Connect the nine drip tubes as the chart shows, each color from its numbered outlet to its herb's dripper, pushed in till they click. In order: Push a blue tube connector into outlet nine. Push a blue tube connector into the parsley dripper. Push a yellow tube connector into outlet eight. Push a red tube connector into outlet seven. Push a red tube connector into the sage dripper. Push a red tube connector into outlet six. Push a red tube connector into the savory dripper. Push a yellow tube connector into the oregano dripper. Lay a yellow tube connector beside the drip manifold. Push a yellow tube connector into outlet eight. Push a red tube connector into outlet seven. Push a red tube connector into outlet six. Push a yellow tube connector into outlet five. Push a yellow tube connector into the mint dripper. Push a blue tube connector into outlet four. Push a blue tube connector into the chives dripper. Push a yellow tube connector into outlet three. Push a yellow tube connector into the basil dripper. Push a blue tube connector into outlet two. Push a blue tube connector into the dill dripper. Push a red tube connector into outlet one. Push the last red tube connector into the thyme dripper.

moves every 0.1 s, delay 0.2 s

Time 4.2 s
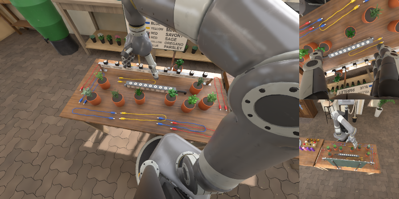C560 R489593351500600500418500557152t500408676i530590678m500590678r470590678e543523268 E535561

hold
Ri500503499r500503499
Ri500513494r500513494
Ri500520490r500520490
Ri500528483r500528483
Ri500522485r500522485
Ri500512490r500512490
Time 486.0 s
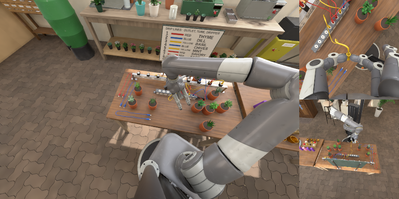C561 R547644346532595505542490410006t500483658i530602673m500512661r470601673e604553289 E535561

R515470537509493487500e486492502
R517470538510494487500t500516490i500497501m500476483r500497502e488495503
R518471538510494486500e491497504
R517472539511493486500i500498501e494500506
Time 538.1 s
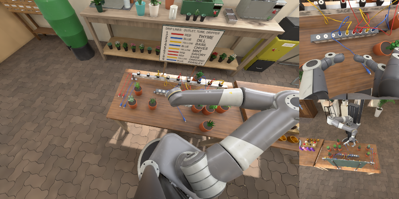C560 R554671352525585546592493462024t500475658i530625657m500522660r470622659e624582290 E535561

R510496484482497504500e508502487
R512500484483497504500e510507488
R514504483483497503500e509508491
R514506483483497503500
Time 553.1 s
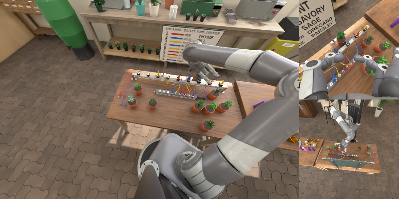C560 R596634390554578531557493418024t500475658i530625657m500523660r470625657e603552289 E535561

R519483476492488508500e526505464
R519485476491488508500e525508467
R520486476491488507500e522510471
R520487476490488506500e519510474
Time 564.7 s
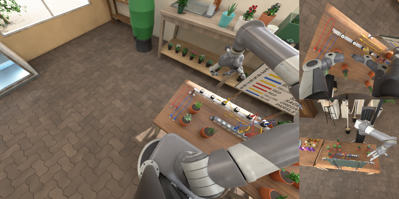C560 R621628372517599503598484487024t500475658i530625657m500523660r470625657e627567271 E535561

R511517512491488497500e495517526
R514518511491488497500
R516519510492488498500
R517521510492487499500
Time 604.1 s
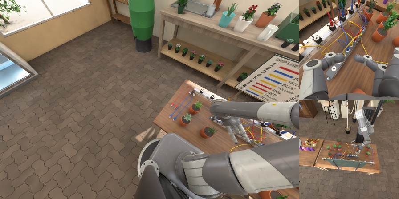C560 R652672300574566487489494401024t500475658i530624657m500523661r470624657e615545254 E535561

R496483481499489515500e444466473
R497485483499490513500e450474481
R497486485498492512500e459482486
R498487486497493511500e465487490
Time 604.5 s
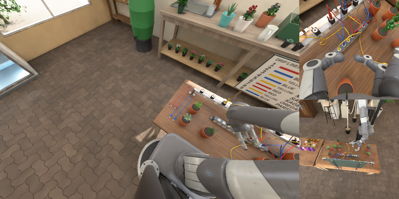C560 R650665292560580497506491401024t500475658i530624657m500523661r470624657e594528239 E535561

R499488488498493510500e471490495
R499489488498493509500
R499490487497493509500
R500493484496491511500
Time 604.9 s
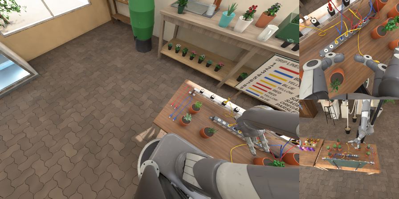C560 R648659285547588500519490402024t500475658i530624657m500523661r470624657e577522235 E535561

R500497481496489512500
R500502479495489512500
R501506478495489511500
R501508478494489511500
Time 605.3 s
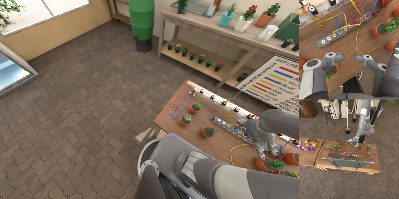C561 R647656278533594501534489407024t500475658i530624657m500523661r470624657e575522228 E535561

R501508478493489510500
R501509479493489509500
R501509479492489509500
R500508478492489508500
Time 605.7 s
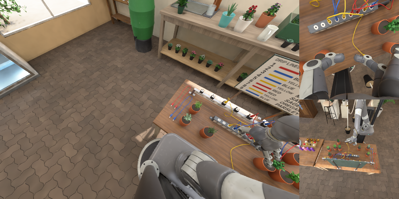C560 R647659269518598497551488415024t500475658i530624657m500523661r470624657e585528215 E535561

R500508478491489508500
R500508479491489508500
R501509479491489507500
R501509479490489506500
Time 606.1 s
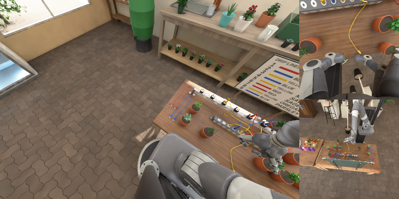C560 R647663259507599487567486427024t500475658i530624657m500523661r470624657e593533209 E535561

R500508479490489506500
R500509480490489506500
R500511479489489505500
R501514480489489504500
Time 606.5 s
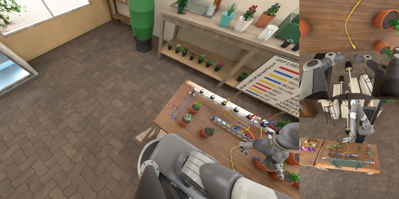C561 R647667249500597474580485441024t500475658i530624657m500523661r470624657e600538207 E535561

R502518480490488504500
R502523480491488503500
R502526480491487503500
R502527481491487502500e523521500
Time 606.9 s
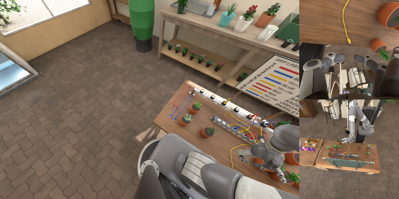C561 R648673240498591459590483459024t500475658i530624657m500523661r470624657e608543209 E535561

R503528482491488502500e523523500
R503532484492489501500e524525503
R503535488494491500500e525527505
R502536493496493500500e525530505
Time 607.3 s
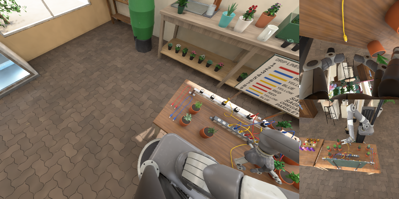C560 R649687230504584446597483481024t500475658i530624657m500523661r470624657e620555210 E535561

R501533496497495500500e522528504
R500524499e515521503
R500514500e507511502
R500506500e503505501
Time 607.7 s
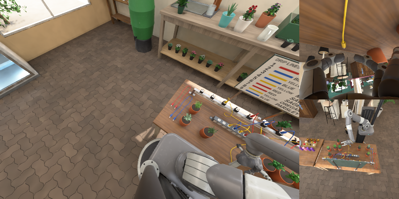C560 R650702227508581442598484491024t500475658i530624657m500523661r470624657e630567211 E535561

Re500501499
hold
hold
R497504500500499500500
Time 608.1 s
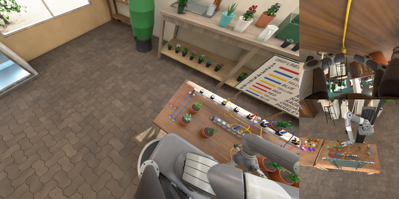C560 R650704227509581442598483491024t500475658i530624657m500523661r470624657e630568211 E535561

R493508500500498500500
R492513501500498500500
R493515500500498500500e507513501
R497512500e506512500
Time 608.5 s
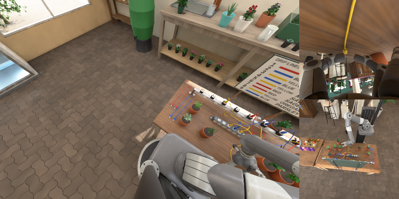C560 R649706227510581442598483493024t500475658i530624657m500523661r470624657e632570212 E535561

R499507500e504507500
Re501502500
hold
Rt500499500
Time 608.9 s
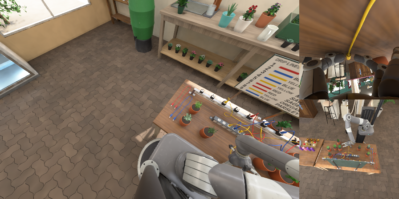C560 R647711227511581442598483494024t500476658i530624657m500523661r470624657e634573212 E535561

hold
Rt500503501m500495500
Rt500504501
Rm500494500
Rt500504500m500494499
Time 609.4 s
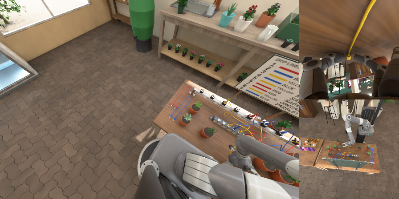C560 R647711227511581442598483495023t500476657i530624657m500522661r470624657e633573212 E535561

R501501500m500494499
Rt500503500m500495500
Rt500503500m500495500
Rt500503500m500500501
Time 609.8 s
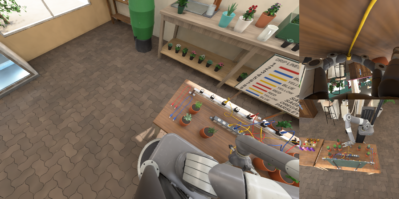C560 R647711227511581442598483494011t500481658i530624657m500515660r470624657e634573212 E535561

Rt500501499m500496497
Ri500496503m500495497r500497503
Rt500502499i500495504m500493497r500495504
Rt500503499i500494505r500495505e501509489
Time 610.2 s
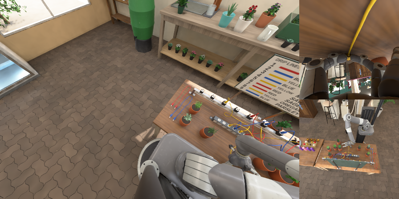C560 R647711227511581442598483494007t500482658i530624657m500513660r470624657e634573212 E535561

Rt500504499i500495504m500493497e501518478
R499501499t500505498i500495504m500492496r500495504e500522474
Ri500495503r500497502e499523474
Rt500506497i500496503m500490495r500497502e499525475
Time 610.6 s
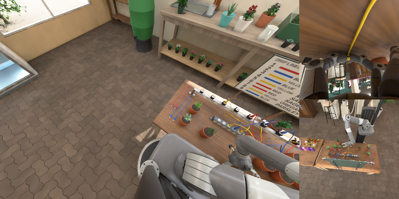C560 R647711227511581442598483494007t500482658i530618662m500512660r470620661e634577207 E535561

Ri500497502r500497502e498526476
R500501500i500497502m500489494r500495503e497526477
Re497526480
Rt500507496i500497502m500487493r500496503e496528480
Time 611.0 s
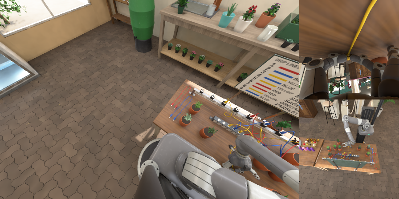C560 R647711227511581442598483494007t500482658i530613666m500512660r470615664e633587196 E535561

R500500500e496523484
R500497500t500509496i500497502m500486492r500497502e497510491
R500490500e497495496
R500480501501500500500t500510495i500495503m500485491r500496502e494484497
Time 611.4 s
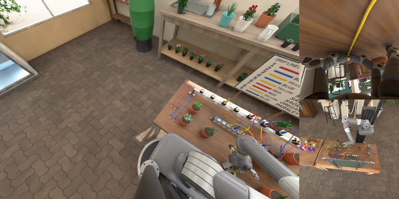C560 R647711227510581442598483494006t500482658i530610668m500512660r470610668e631597187 E535561

R501469502504501499500t500508496i500492504m500487493r500493504e486475489
R502458504507503499500t500507496i500492505m500488494r500492505e478469483
R503452507509504500500t500509495i500493504m500486492r500492504e473468480
R505452510511505500500t500510494i500494503m500483490r500493503e471472479
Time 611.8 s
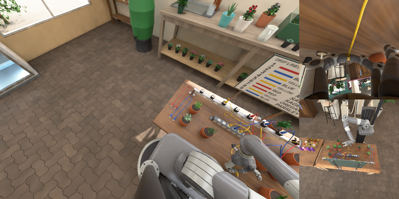C561 R647703227511583445598482493006t500482658i530605671m500512660r470606670e627591184 E535561

R507455511512507499500t500512493i500495502m500481488e472477481
R507459513513508499500e475483484
R508462516513508499500t500513492i500499500m500479487e479488486
R508464517514508499500t500514492i500501500r500501500e480491487
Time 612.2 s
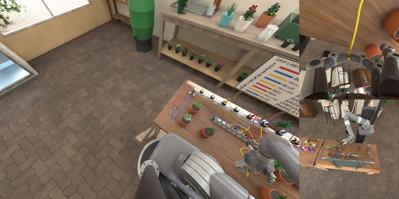C560 R649682232509590458597483483006t500482658i530597675m500512660r470596675e615579175 E535561

R507469514512508498500m500478486e484497488
R505479509508506499500t500515491m500477485e493507490
R503488507505503500500e501519490
R502491507504502500500i500499500m500476484e508540487
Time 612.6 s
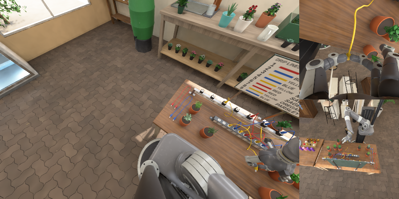C560 R653665239507597477593485468006t500482658i530597675m500512661r470597675e606576168 E535561

R502490505503503499500t500516490m500475483r500499500e512557486
R504490503503503498500i500498501r500498501e508545490
R504491504504502499500e502519496
R503486508505503499500t500515490i500498501m500477484r500498501e500508497
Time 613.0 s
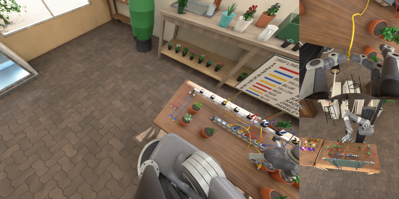C560 R654660242508598483592486463006t500482658i530596675m500512661r470596675e609594163 E535561

R505475512508506497500t500512493i500496502m500482489r500496501e501511498
R507467516512508496500t500508495i500496502m500487493r500496502e502515499
R507464517513509495500t500509495i500498501m500486492r500498501e501511499
R507463518513509494500t500510494i500501500m500484491r500501500e500503500
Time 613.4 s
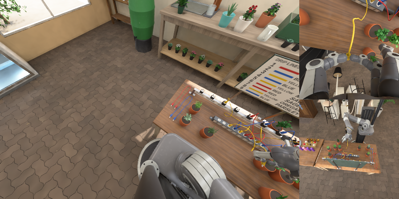C560 R655653245510599490589487457006t500482658i530594676m500512661r470594676e609598162 E535561

R508462520512509494500t500512493i500502499m500482489e501497501
R509461522512509493500t500513492m500480487r500502499e502493503
R510460524512509492500t500515491m500477485e503492504
R510459524512509491500t500516490m500475483e504492505
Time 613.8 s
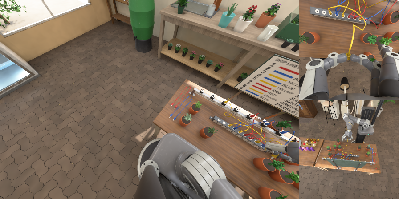C560 R659637253518598507582489443006t500482658i530593677m500512661r470593677e609599162 E535561

R510459524512509491500e504490506
R509460524511509490500e505490507
R509460525511509490500e506489509
R509459525511509489500e506487510
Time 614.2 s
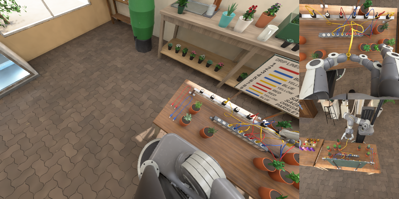C560 R664617266534591522570491429006t500482659i530594677m500512661r470594676e612593166 E535561

R510459525510509488500e506485511
R510462526509509488500e507483514
R509466529509509489500e508481517
R509473534508509489500e509478521
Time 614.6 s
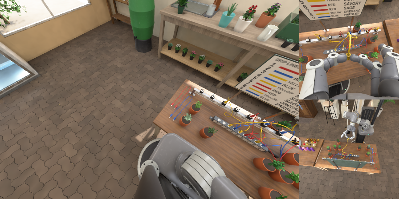C560 R668600275549582528559492420006t500482659i530594677m500512661r470594676e614587170 E535561

R509484542507510490500e512474529
R509494549506511491500e514471537
R508501552505511491500e513469544
R505506551504510492500e511469547
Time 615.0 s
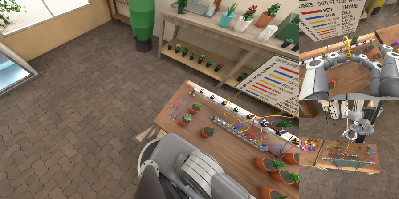C560 R673588291565570528546494411006t500482659i530594677m500512661r470594676e618576180 E535561

R500512547503509493500e508472547
R493521541502507494500e500471543
R484530534501505496500
R476537528501503498500
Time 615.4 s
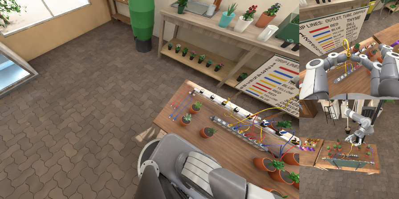C560 R675590312576561521530495405006t500482659i530594677m500512661r470594676e622562200 E535561

R474541525500503499500e500486536
R474541524500503500500e502489539
R473540525500502500500e501491542
R473540525500502500500e500494546
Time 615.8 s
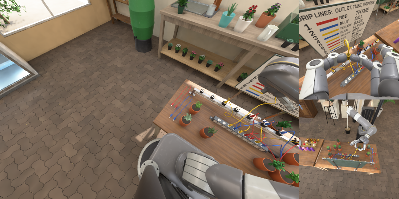C560 R667605326580558516523495403006t500482659i530594677m500512661r470594676e621552218 E535561

R473539525500502500500e501498548
R473537526500501500500e501502549
R473534526500501500500e500505548
R473533527e499509548
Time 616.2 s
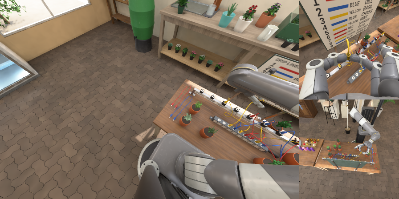C560 R655623337581557513520495402006t500482659i530594677m500512661r470594676e621550238 E535561

R474532527500500500500e499512548
R474532527t500514491i500499500m500480487r500499500e498515548
R473532527500500500500e495517547
R473532528t500515490m500478485e493520546
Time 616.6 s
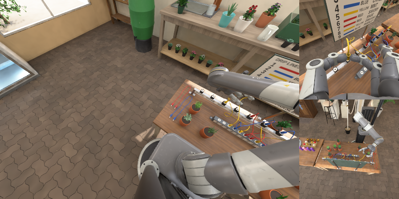C561 R642640350582556512518495402006t500482659i530594677m500512661r470594676e621555265 E535561

R474531528t500512492m500482489e492522544
R476530527e492523541
R477530527501499500500t500514491i500501500m500480487r500501500e491524538
R478529527501498499500t500515490m500478485e491525535
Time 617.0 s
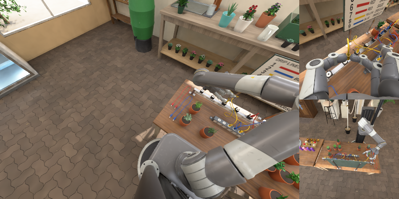C561 R632652361582556512518494402006t500482659i530593677m500512661r470593677e618561280 E535561

R479528526501498500500t500516489m500476483e491526531
R483526523501498500500e493524525
R488524516e495521519
R493520509m500476484e498516512
